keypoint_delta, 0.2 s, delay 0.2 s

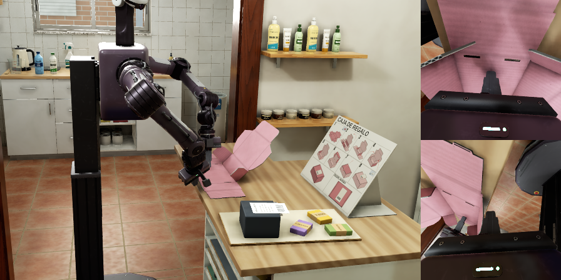R -37 670 1677, 1 74 68, -77 44 -46, 0. L 16 691 1940, 7 96 -26, 97 0 24, 0. Base. Camera 1583, 1 29 96, 100 -4 0

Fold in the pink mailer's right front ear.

R529491503497501500489502497 L501511500500499499500499499 B500500500
